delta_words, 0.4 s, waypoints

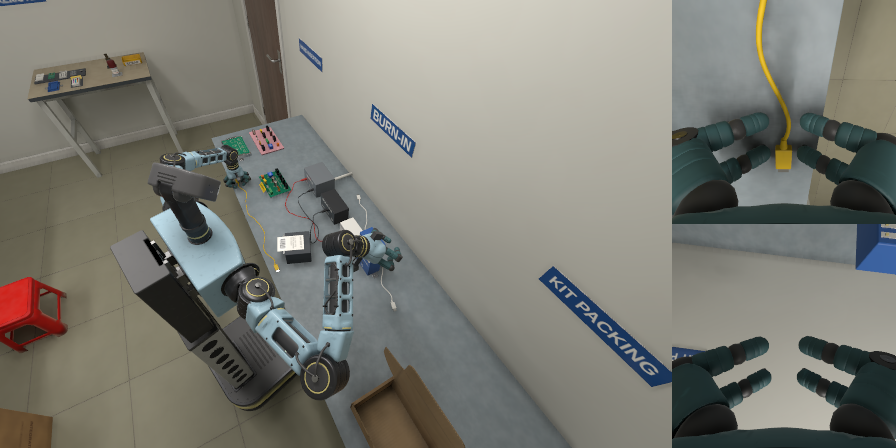R 187 753 506, 76 58 31, -47 14 87, 25, tips 19 -20 109, 19 20 109, -19 20 109, -19 -20 109. L -507 1153 1187, 0 100 0, -89 0 -46, 25, tips 19 21 109, 19 -21 109, -19 -21 109, -19 21 109. Base. Camera 1146, 2 78 63, 100 -2 0

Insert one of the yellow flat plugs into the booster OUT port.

R right 0 open 1t500500499i500500500m500500500r500500500 L down 3 tipaway 0 close 9t500495501i500504501m500505501r500495501 B500500500
